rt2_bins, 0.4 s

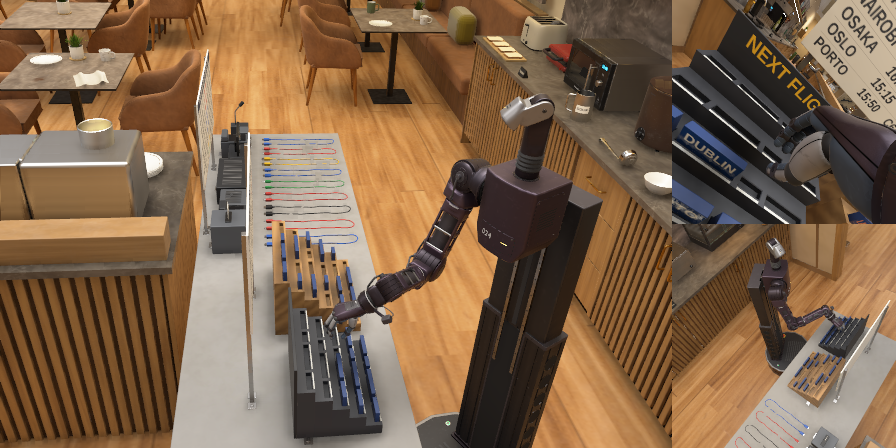R 518 -152 191, 21 -11 -97, 86 -44 24, 20, tips 13 23 105, 20 55 105, 5 56 106, -8 34 55, -18 32 50. Base. Camera 1283 876 1379, -49 -68 -54, -83 56 4

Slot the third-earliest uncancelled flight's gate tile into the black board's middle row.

0 123 59 149 127 123 127 190 128 128 128 128 128 128 128 128 128 128 128 128 128 128 128 128 128 128
